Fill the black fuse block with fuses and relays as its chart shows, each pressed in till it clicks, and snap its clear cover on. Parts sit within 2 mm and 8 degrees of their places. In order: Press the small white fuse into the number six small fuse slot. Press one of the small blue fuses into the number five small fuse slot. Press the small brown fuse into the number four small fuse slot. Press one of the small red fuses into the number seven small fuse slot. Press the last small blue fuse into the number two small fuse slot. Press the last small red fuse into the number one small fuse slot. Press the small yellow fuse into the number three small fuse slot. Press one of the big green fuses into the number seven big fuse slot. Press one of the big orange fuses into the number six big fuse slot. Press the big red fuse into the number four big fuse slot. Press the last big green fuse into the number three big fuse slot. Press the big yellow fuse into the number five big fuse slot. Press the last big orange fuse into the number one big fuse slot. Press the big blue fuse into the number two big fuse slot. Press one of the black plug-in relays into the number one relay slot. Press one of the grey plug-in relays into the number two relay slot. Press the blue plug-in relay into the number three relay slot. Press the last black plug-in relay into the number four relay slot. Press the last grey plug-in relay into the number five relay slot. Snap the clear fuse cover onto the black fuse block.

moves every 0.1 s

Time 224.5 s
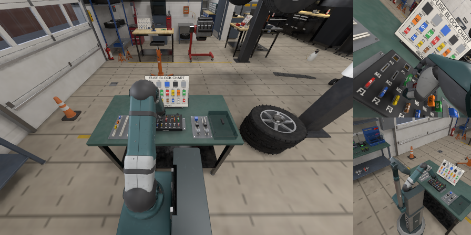C546 R471684423500600500502500600014t518526607i517566608m507545563e474561340 E410547

Rt500512495i503486493m500500501
R501501499t501521490i505478487
R501502499t502528485i506473481
R501504499
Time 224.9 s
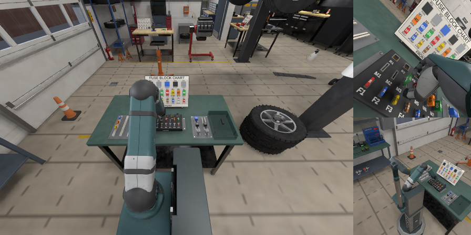C546 R472684423500600500502500600014t517526607i517565608m507545564e474561340 E410547

R501506499t503529483i506472481m500500499
R501510499
R500513499
R500514499
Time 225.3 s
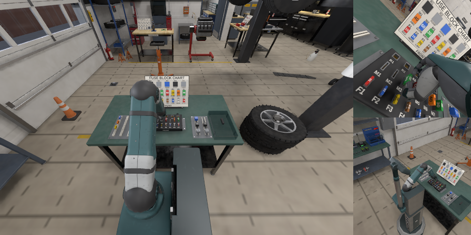C546 R472685424500600501502499600014t518527607i518566608m507545563e474562341 E410547

R499514498
R499516498499500500500
hold
hold
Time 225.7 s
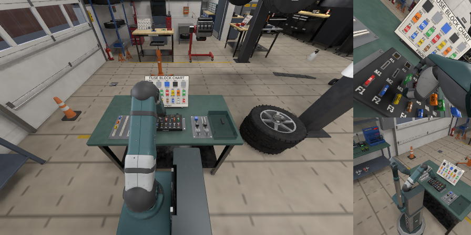C546 R472686424500600501503499600014t518527607i518566608m507545563e474563342 E410547

R499505498t502522489i504477488
R499500499t500508497i501491497
R499499499t500499500i500501500
R499497498t500496500i500503500
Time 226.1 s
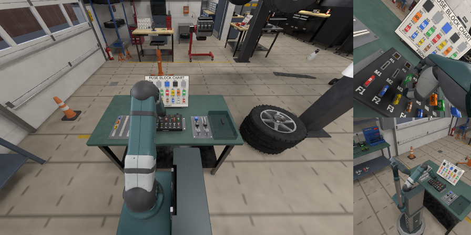C546 R472686423500600500503500600014t517527607i518566608m507545563e474563341 E410547

R500491497t500494500i500505500
R500486494i499506499m500499505
R501489483t499498499i499504499m500498507
R502494472m500498508
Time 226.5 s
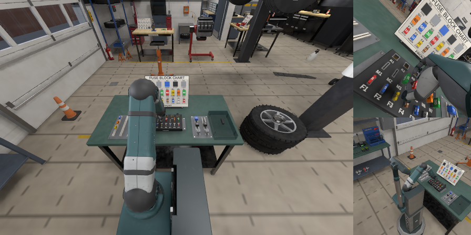C546 R472682421500600500502500600021t517522607i517572608m507544566e474559338 E410547

R502498472m500500506
R501499479
R500500489i500499500
R500500496
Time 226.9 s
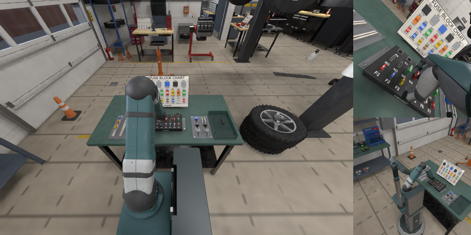C546 R473681410500600500503500600021t517522606i517573607m507544573e474555334 E410547

Rm499500501
hold
Rm500500501
B505500500
B514500500
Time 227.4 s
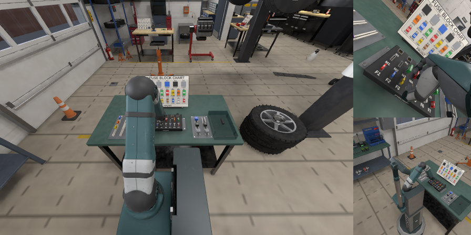C546 R472681410500600500503500600021t517522606i517572607m506544574e474555334 E410547

R499500500500500500500 B524500500
B534500501
B543500501
B551500501
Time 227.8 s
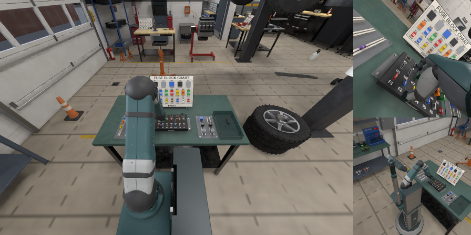C546 R472681410500600500503500600021t517522606i517572607m506544574e474555334 E410547

B557500500
B562500500
B566500501
B568500501
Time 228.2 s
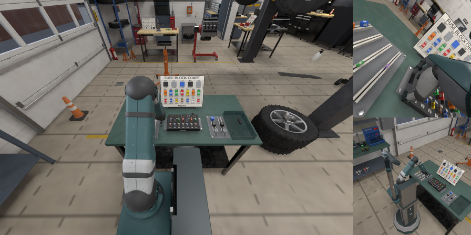C546 R473681410500600500503500600021t517522606i517572607m506544574e474555334 E410547

B570500501
B569500500
B566500501
B562500501
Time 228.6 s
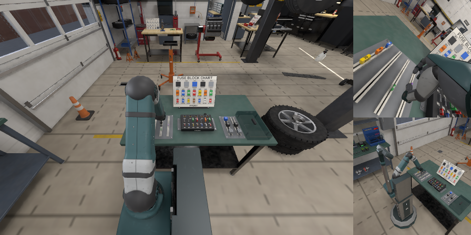C546 R473681410500600500503500600021t517522606i517572607m506544574e475555334 E410547

B557500501
B551500500
B543500500
B534500500
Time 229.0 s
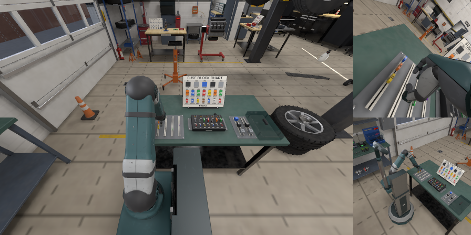C546 R473681410500600500503500600021t517522606i517572607m506544574e475555334 E410547

B524500500
B515500500
hold
hold
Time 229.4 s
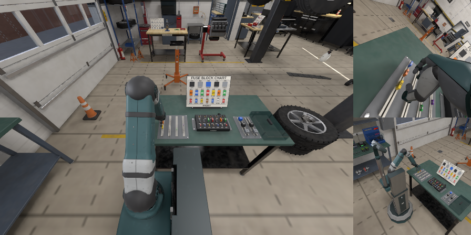C546 R473681410500600500503500600021t517522606i517572607m506544574e475555334 E410547

hold
hold
hold
R500510500
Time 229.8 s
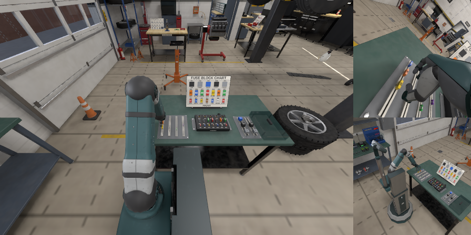C546 R473681410500600500503500600021t517522606i517572607m506544574e474555334 E410547

R501521500
R501527500
R500527500
R500521499
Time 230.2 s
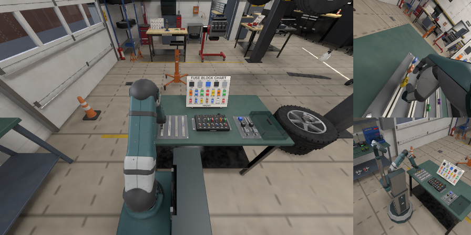C546 R473691410500600500503500600021t517522606i517572607m506544574e475561340 E410547

R500515499
R500507500
hold
hold
hold
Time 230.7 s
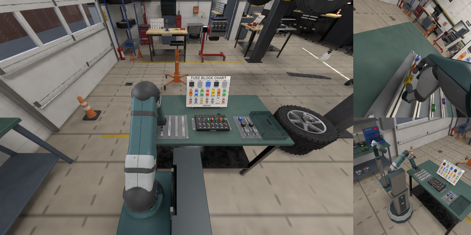C546 R473695410500600500503500600021t517522606i517572607m506544574e475564342 E410547

Rt501505500i501495500
hold
Ri500495500
Rt500502500i500495500
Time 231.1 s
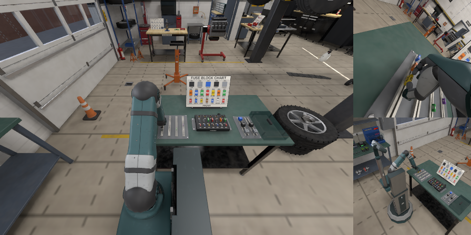C546 R473695410500600500503500600014t517526606i517567607m506544574e475564342 E410547

hold
Rt499499500i500499500m500500499
Rt500501499i501498499m500500497
Rt500504498i501496497
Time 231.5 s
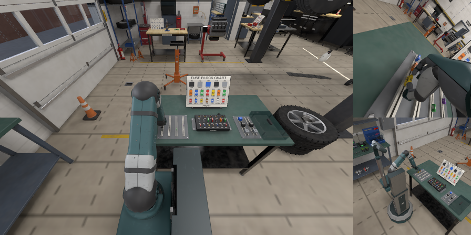C546 R473695410500600500503500600014t517525606i518565608m506544573e475564342 E410547

R500493500i501496498m500500497
R501480500t501506498i501494498m500500497
R500467506i501493498m500500497
R498460517t500505498m500500497
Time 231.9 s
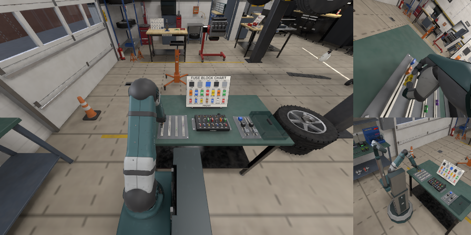C546 R473685412500600500503500600014t518526607i518566608m506544569e474559338 E410547

R496462526m500500497
R496472529500499500500
R497484522m500500497
R498494511
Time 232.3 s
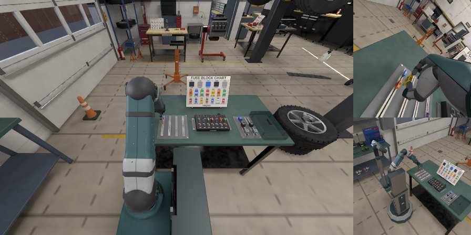C546 R471675422500600500502500600014t518526607i518566608m507544565e474556335 E410547

hold
Rm500501498
hold
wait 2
B495500500
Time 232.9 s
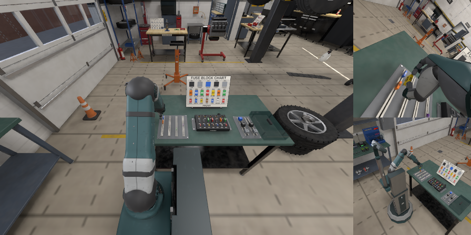C546 R471675422500600500502500600014t518526607i518566608m507545563e474556335 E410547

B487500500
B478500500
B470500500
B461500499
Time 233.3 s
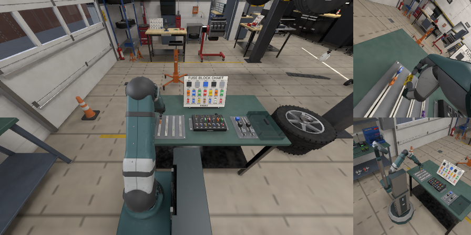C546 R472675422500600500502500600014t518526607i518566608m507545563e474556335 E410547

B453500499
B447500499
B441500499
B437500499
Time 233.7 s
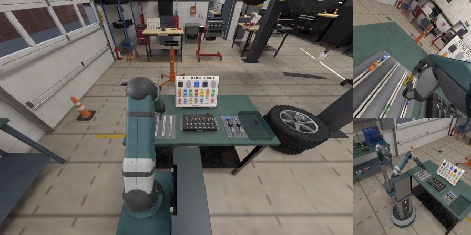C546 R471675422500600500502500600014t518526607i518566608m507545563e474556335 E410547

B433500499
B431500499
B429500499
B430500499
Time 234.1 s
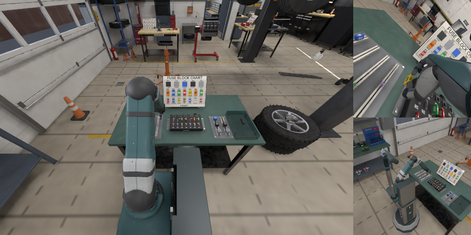C546 R471675422500600500502500600014t518526607i518566608m507545563e473556335 E410547

B431500499
B433500499
B436500499
B442500499
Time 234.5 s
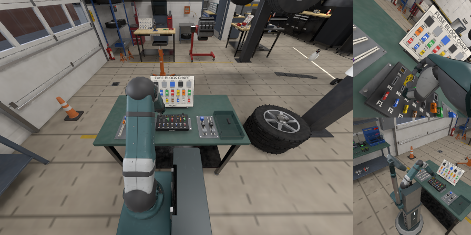C546 R471675422500600500502500600014t518526607i518566608m507545563e473556335 E410547

B448500499
B454500499
B461500499
B470500500
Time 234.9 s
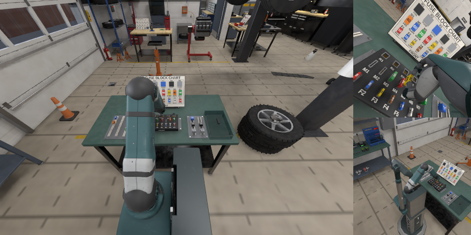C546 R471675422500600500502500600014t518526607i518566608m507545563e473556335 E410547

B479500500
B488500500
hold
hold
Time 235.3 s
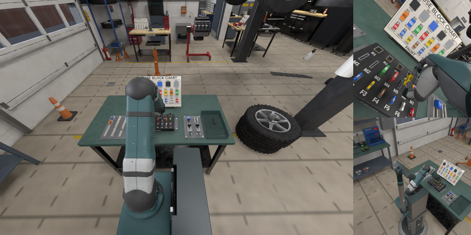C546 R471675422500600500502500600014t518526607i518566608m507545563e473556335 E410547

hold
hold
hold
R503508502
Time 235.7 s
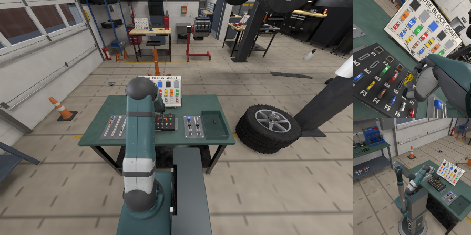C546 R471675422500600500502500600014t518526607i518566608m507545563e473556335 E410547

R504516504500501500500
R504517503
R502514501
R501510500
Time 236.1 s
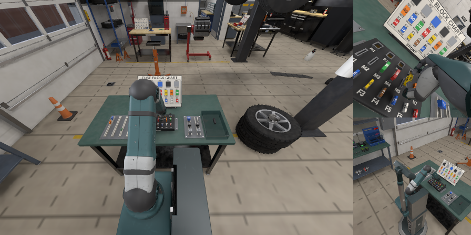C546 R473682423500600500503500600014t518526607i518566608m507545563e474560339 E410547

R500507500
hold
R500501500
hold
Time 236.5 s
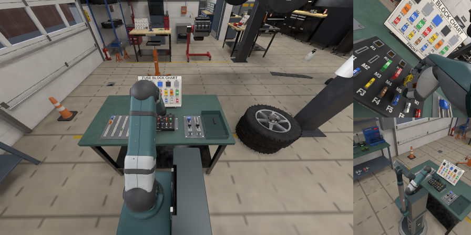C546 R473683424500600500503500600014t518526607i518566608m507545563e474561340 E410547

hold
R500501500t501512495i502486493m500500501
Rt502521490i504478487m500500502
R500502500t503528485i506473481m500500501
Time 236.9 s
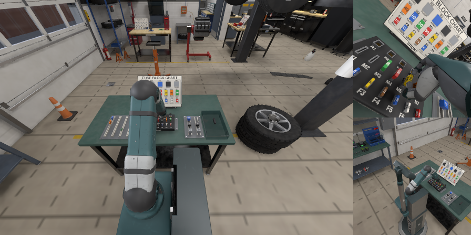C546 R473684424500600500503500600014t518526607i518566608m506545564e474562340 E410547

R500504500
R500506499t503529483i506472481m500500499
R500508499
R500511499m500500499
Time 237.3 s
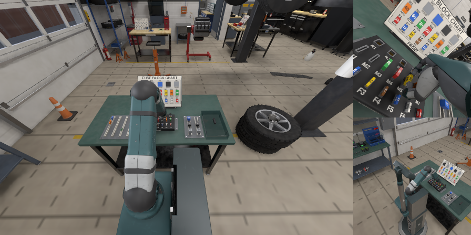C546 R473685424500600501503499600014t518526607i518566608m507545564e474562341 E410547

R500512499
R500514498
R500516499
R500514499
